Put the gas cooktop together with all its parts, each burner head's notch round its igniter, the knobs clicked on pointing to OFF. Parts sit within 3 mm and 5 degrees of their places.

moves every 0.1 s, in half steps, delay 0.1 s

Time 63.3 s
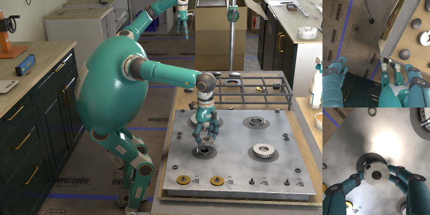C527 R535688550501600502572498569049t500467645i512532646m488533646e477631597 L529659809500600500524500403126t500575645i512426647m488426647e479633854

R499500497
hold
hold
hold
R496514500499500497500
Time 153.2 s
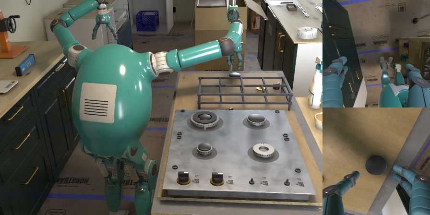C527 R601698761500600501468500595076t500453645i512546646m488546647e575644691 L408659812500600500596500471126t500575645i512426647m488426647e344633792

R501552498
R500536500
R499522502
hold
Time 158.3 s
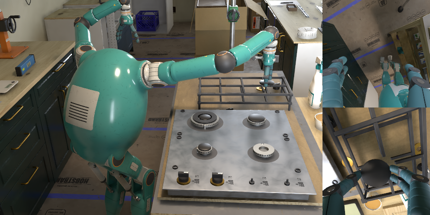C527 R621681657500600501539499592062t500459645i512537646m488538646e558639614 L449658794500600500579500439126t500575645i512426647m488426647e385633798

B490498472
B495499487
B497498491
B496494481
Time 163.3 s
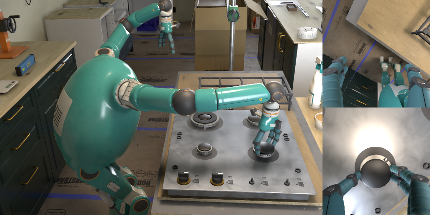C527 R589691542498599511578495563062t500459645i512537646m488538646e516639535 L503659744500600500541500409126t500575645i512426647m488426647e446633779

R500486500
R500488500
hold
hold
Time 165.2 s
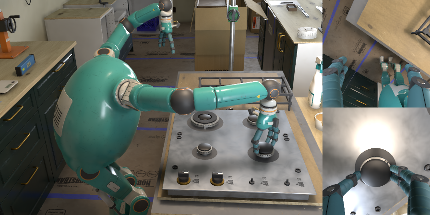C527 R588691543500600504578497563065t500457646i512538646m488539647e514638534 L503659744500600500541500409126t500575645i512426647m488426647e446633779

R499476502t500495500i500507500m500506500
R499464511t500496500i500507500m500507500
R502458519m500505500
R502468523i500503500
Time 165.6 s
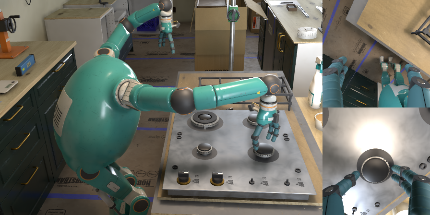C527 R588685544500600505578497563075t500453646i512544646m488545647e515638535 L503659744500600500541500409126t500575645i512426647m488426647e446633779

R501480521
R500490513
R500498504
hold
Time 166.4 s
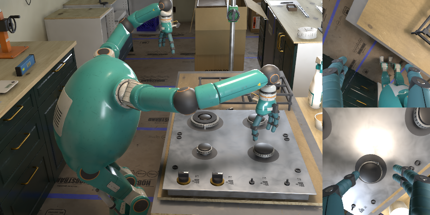C527 R589681553500600504578497563068t500457646i512542647m488542647e517639536 L503659744500600500541500409126t500575645i512426647m488426647e446633779

R505490597t500511500i500488500m500488500
R507490609t500502500i500498500m500498500
R507490609498500499500t500507499i500494499m500494499e545516536
R506492611t500501500i500499500m500499500
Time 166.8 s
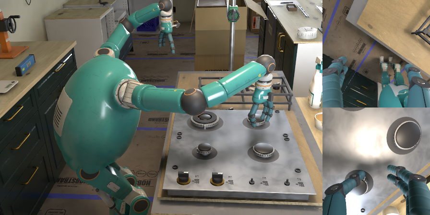C527 R590678575500600504578497563050t500466645i512533646m488533647e526643542 L503659744500600500541500409126t500575645i512426647m488426647e446633779

R505492613t500507498i500495499m500495499
R507496613t500502500i500498500m500498500
R508496612500502500500t500505500i500497500m500497500e547508564
R506498611t500499501i500499501m500500501e543494569 Le498496499
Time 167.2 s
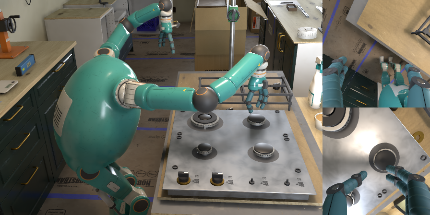C527 R591677600500600503578498563041t500471645i512529646m488529646e537646555 L503659744500600500541500409126t500575645i512426647m488426647e446633779

R506498611500500500500e539486569
R505502613e535484576 Le502506501
R508498612498500499500e533482581
R506506611e532492588
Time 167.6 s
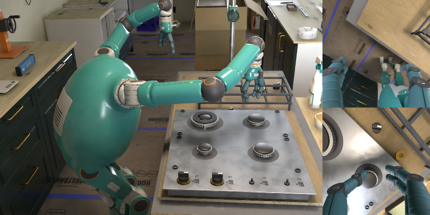C527 R592677624500600502578499563042t500470645i512529647m488530647e544643571 L503659744500600500541500409126t500575645i512426647m488426647e446633779

R508500612e523494588
R506506611
R506504611
R506508611498500499500
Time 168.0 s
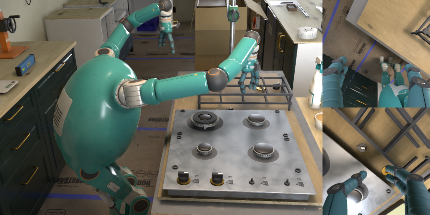C527 R594677648500600501578499562042t500470645i512529647m488530647e549643593 L503659744500600500541500409126t500575645i512426647m488426647e446633779

R506510611
R507510609
R506508602499502497500
R506508578
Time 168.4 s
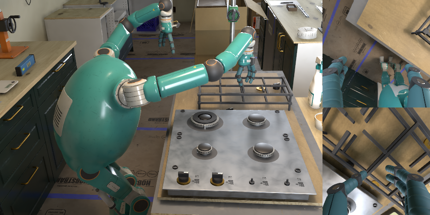C527 R595679672500600500578500562042t500470645i512529647m488530647e547642619 L503659744500600500541500409126t500575645i512426647m488426647e446633779

R504506553
R504502524
R501500507
hold
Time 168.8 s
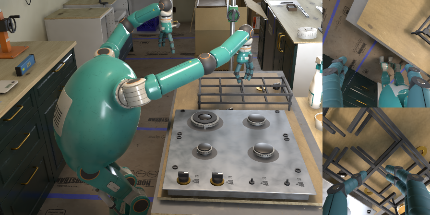C527 R595680679500600500579500562042t500470645i512529647m488530647e543641629 L503659744500600500541500409126t500575645i512426647m488426647e446633779

hold
hold
R497518501
R497536501
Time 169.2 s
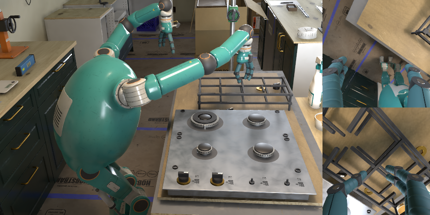C527 R595682679501600500579499562042t500470645i512529647m488530647e544642628 L503659744500600500541500409126t500575645i512426647m488426647e446633779

R500542500
R500534500
R498520499
R500506500502498501500
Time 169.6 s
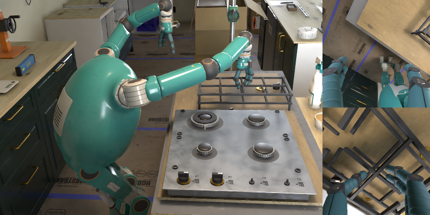C527 R595689679501600500579499562042t500470645i512529647m488530647e545647625 L503659744500600500541500409126t500575645i512426647m488426647e446633779

hold
hold
Rt500504500i500495500m500495500
Rt500505500m500494500
Rt500505500i500499500m500494500
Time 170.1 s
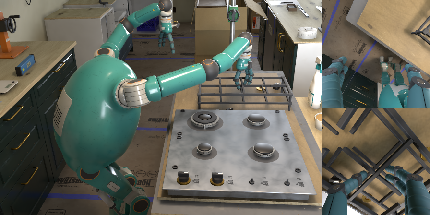C527 R595689679500600501578499562037t500473645i512527647m488526647e545647625 L503659744500600500541500409126t500575645i512426647m488426647e446633779

Rt500505500m500494499
R498500499t500505500m500500499
Rt500505500
Rt500505500
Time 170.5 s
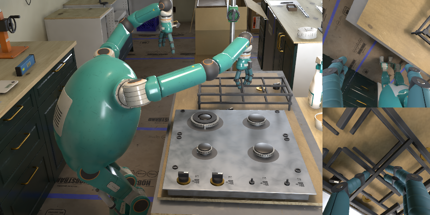C527 R595689679500600501578499562031t500479645i512528647m488525647e546647625 L503659744500600500541500409126t500575645i512426647m488426647e446633779

Rt500505500
Rt500506498i500493498m500495499
Rt500520491i500481494m500482495
Rt500532481i500470489m500471489
Rt500534478i500470488m500470487
R500496500t500529483i500476491m500476490
R500484500t500528484m500477491
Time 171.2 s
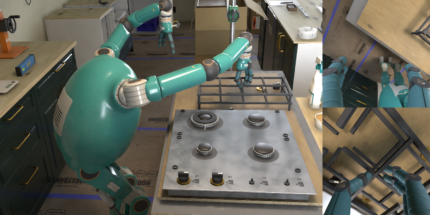C527 R595689679500600501578499562023t500484644i512524646m488523646e546647625 L503659744500600500541500409126t500575645i512426647m488426647e446633779

R499470497t500531481i500473489m500473489
R492458474t500535477i500470487m500470486e508474468
R482452448t500538474i500467485m500467485
R477452421m500467484
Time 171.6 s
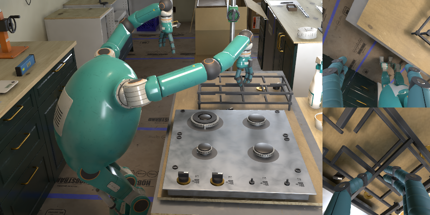C527 R594684674500600500578499562022t500484644i512524646m488523646e547644617 L503659744500600500541500409126t500575645i512426647m488426647e446633779

R474460409
R473470406
R473476406e496482395
R473474406499500502500e487476399
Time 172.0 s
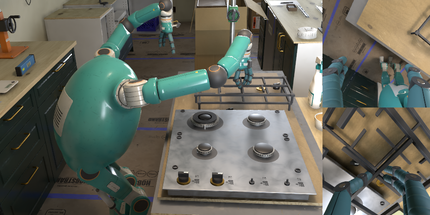C527 R589679654501600501578499562022t500484644i512524646m488522646e549643593 L503659744500600500541500409126t500575645i512426647m488426647e446633779

R473474406e480482405
R473480406e478490410
R473486406e472494410
R473490406e467494414
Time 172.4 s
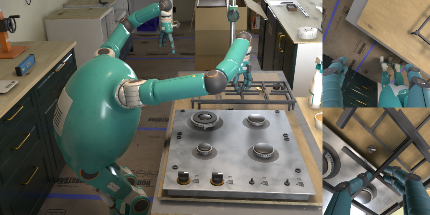C527 R583677633501600500578499562022t500484644i512524646m488522646e544640572 L503659744500600500541500409126t500575645i512426647m488426647e446633779

R475490407e463496419
R473492406e456492420
R473496406
R475498407
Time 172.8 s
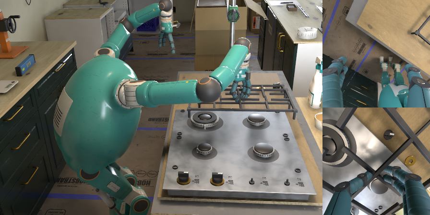C527 R578677612501600500578499562022t500484644i512524646m488522646e534639554 L503659744500600500541500409126t500575645i512426647m488426647e446633779

R473496406
R473496406
R473494406
R473494406
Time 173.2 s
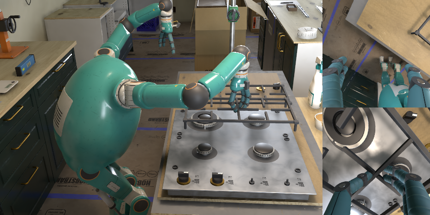C527 R572679591500600500578499562022t500484644i512524646m488522646e521637539 L503659744500600500541500409126t500575645i512426647m488426647e446633779

R473494406
R475496407
R475496407
R473496406
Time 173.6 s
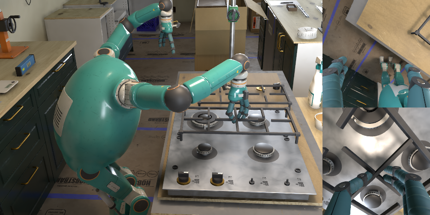C527 R567680571500600500578499563022t500484644i512524646m488522646e505633530 L503659744500600500541500409126t500575645i512426647m488426647e446633779

R472496408
R475498411
R479498422
R483496441
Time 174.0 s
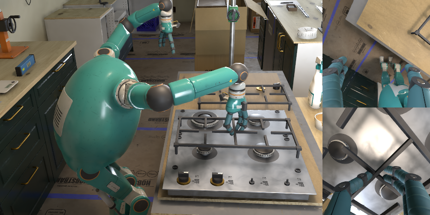C527 R562682551500600501578499563022t500484644i512524646m488522646e491630526 L503659744500600500541500409126t500575645i512426647m488426647e446633779

R488494464
R494492484
hold
hold
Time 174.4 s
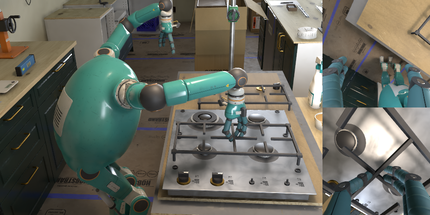C527 R561682546500600500578500562022t500484644i512524646m488522646e489629526 L503659744500600500541500409126t500575645i512426647m488426647e446633779

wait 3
R496488503
hold
hold
R499490502
hold
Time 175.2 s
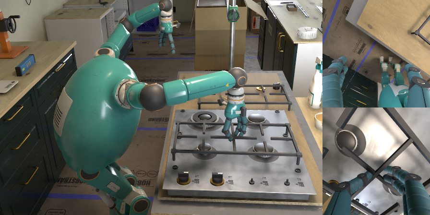C527 R561682546500600500578500562022t500484644i512524646m488522646e488629526 L503659744500600500541500409126t500575645i512426647m488426647e446633779

R500498500
R500510500501500498500
R500516500
R500516500
R500512500
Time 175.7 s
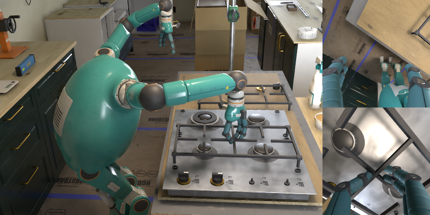C527 R561686546501600501578499563022t500484644i512524646m488522646e488629526 L503659744500600500541500409126t500575645i512426647m488426647e446633779

R500508500
R497504501
hold
hold
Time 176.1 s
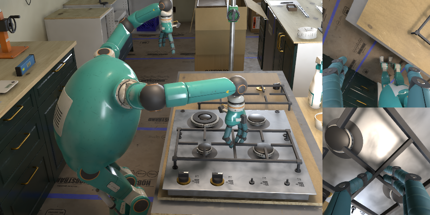C527 R561689546501600501578499562022t500484644i512524646m488522646e488629526 L503659744500600500541500409126t500575645i512426647m488426647e446633779

hold
R500500500t500530483i500475490m500474489
R500498500t500511496i500491498m500491498
R500496500500500500500t500499500i500501500m500501500
R500494500t500498500i500502500m500502500
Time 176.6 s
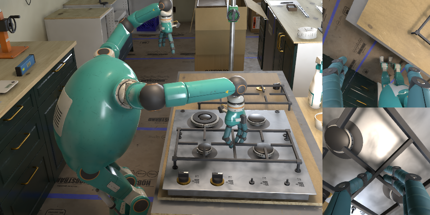C527 R561689546501600501578499562024t500483645i512525646m488523646e488629526 L503659744500600500541500409126t500575645i512426647m488426647e446633779

R498480499t500498500i500503500m500503500
R499464506t500497500i500503500m500503500e504506497
R509464537t500490500i500505500m500506500
R520474571i500503500m500503500
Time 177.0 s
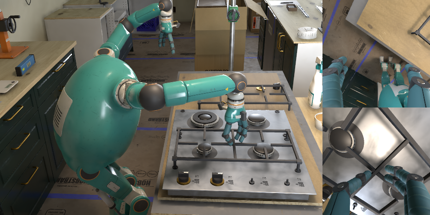C527 R561684547502600501578498562032t500479645i512528647m488527646e490630526 L503659744500600500541500409126t500575645i512426647m488426647e446633779

R527486594i500499500m500501500
R529494604i500498500
R528498610
R528500610
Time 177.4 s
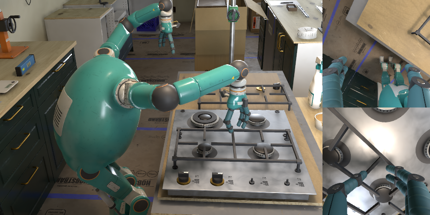C527 R567681568501600501578499562042t500470645i512529647m488529646e505633531 L503659744500600500541500409126t500575645i512426647m488426647e446633779

R529502608
R529504608
R529504608
R529504608
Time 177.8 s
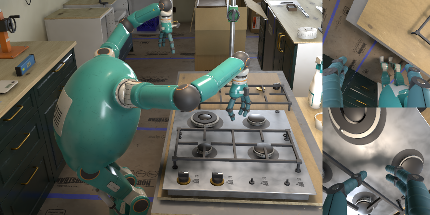C527 R573681592501600501578499562042t500470645i512529647m488529646e523639541 L503659744500600500541500409126t500575645i512426647m488426647e446633779

R531506609e575518577
R530508611500502500500
R528508610
R529508608
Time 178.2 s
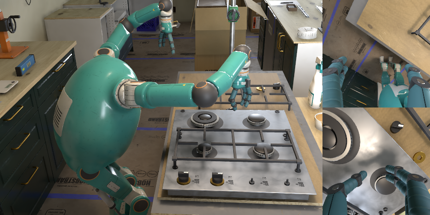C527 R580683616501600500579499562042t500470645i512529647m488529646e539643559 L503659744500600500541500409126t500575645i512426647m488426647e446633779

R530510607
R529512608
R528514610e532504606
R527514608
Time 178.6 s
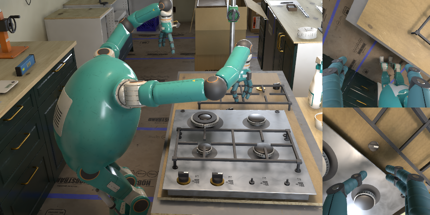C527 R586685640500600500579500562042t500470645i512529647m488529646e548645582 L503659744500600500541500409126t500575645i512426647m488426647e446633779

R527514608
R530516607
R531518605
R527516599
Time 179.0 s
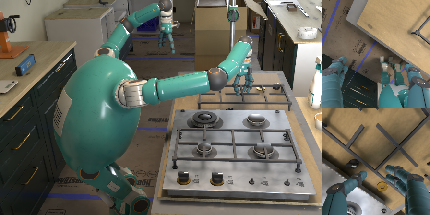C527 R592688664500600500579500562042t500470645i512529647m488529646e549647608 L503659744500600500541500409126t500575645i512426647m488426647e446633779

R520512575
R514508551
R509504524
hold
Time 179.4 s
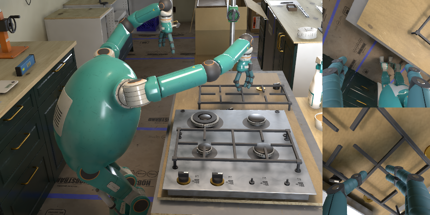C527 R596691679500600500579500562042t500470645i512529647m488529646e546647625 L503659744500600500541500409126t500575645i512426647m488426647e446633779

hold
hold
hold
hold
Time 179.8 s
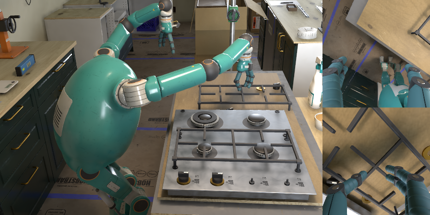C527 R596691679501600501579499562042t500470645i512529647m488529646e546647625 L503659744500600500541500409126t500575645i512426647m488426647e446633779

hold
hold
R501502498
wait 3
R496518503
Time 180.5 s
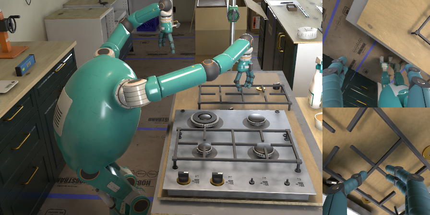C527 R596691679501600501579499562042t500470645i512529647m488529646e546647624 L503659744500600500541500409126t500575645i512426647m488426647e446633779

R492538503
R495544502
R499534502
R499520502
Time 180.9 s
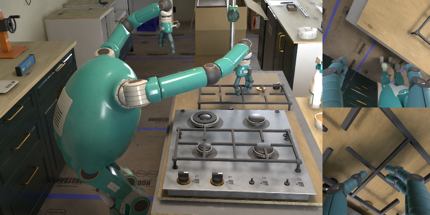C527 R595699679501600501579499562042t500470645i512529647m488529646e547652622 L503659744500600500541500409126t500575645i512426647m488426647e446633779

hold
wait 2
Rt500504500m500495500
hold
Rm500495500
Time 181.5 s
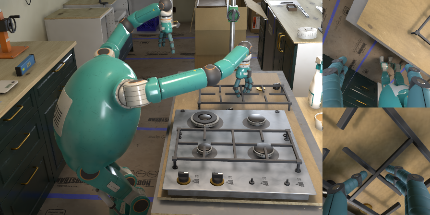C527 R595700679501600501579499562038t500473645i512529647m488527647e547652622 L503659744500600500541500409126t500575645i512426647m488426647e446633779

Rt500504501m500501500
Rt500504501
Rt500504500
Rt500505500
Rt500505500
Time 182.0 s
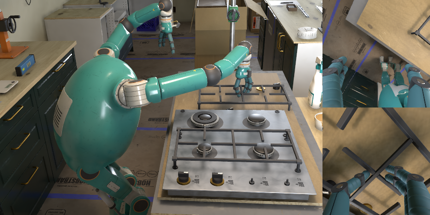C527 R595700679501600501579499562033t500478646i512529647m488528647e547652622 L503659744500600500541500409126t500575645i512426647m488426647e446633779

Rt500505500
Rt500503500
Rt500513495i500490498m500489498
Rt500521490i500482495m500482495
R500494500t500522489i500482495m500481494
R500478500t500525486i500480493m500479492
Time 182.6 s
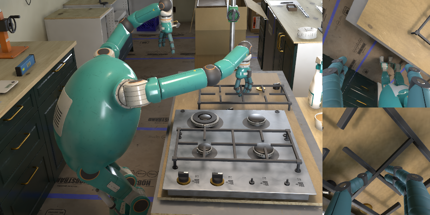C527 R595700679501600501579499562024t500484645i512526646m488525646e547652622 L503659744500600500541500409126t500575645i512426647m488426647e446633779

R494460489t500528483i500477492m500476491e503472488
R486442469500500500500t500532480i500474490m500473489
R479432446t500535477i500471488m500470487
R473426430t500537473i500467485m500466484
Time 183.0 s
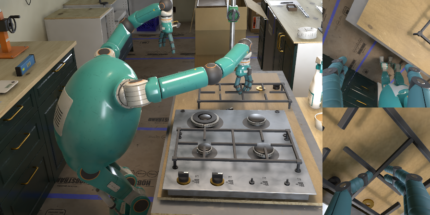C527 R594693675500600500579500562023t500485644i512525646m488525646e549647614 L503659744500600500541500409126t500575645i512426647m488426647e446633779

R470434422m500466485
R467448419i500468486
R465462413t500536474
R464466411
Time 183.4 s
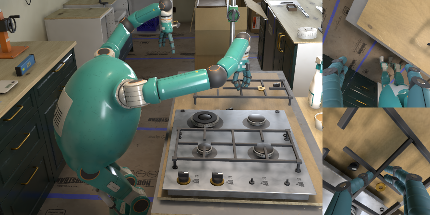C527 R587683657501600500579499562022t500486644i512525646m488525646e549644593 L503659744500600500541500409126t500575645i512426647m488426647e446633779

R464470411e484486406
R464472411e478486410
R466478411e471488411
R466486411e464492411
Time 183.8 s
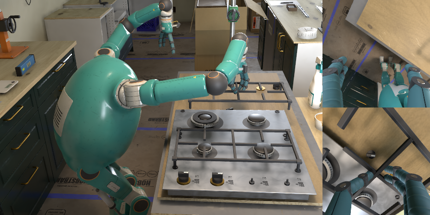C527 R580678638501600500579499562022t500486644i512525646m488525646e544642572 L503658744500600500541500409126t500575645i512426647m488426647e446633779

R464496411e459494413
R465500409e455494417
R467500414e449492421
R467502419e445488428
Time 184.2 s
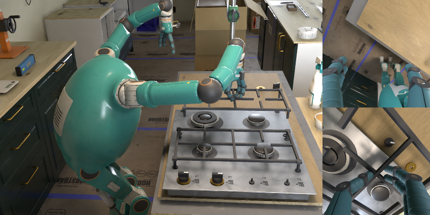C527 R573679618501600500579499562022t500486644i512525646m488525646e534641553 L503659744500600500541500409126t500575645i512426647m488426647e446633779

R473498435
R481494456
R489494475
hold
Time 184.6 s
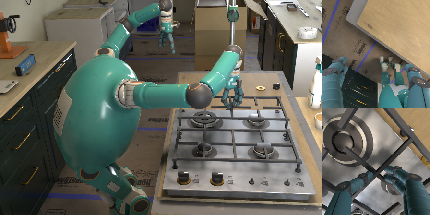C527 R568681605501600500579499562022t500486644i512525646m488525646e526639544 L503659744500600500541500409126t500575645i512426647m488426647e446633779

hold
hold
Rt500536475i500467485m500466484
hold
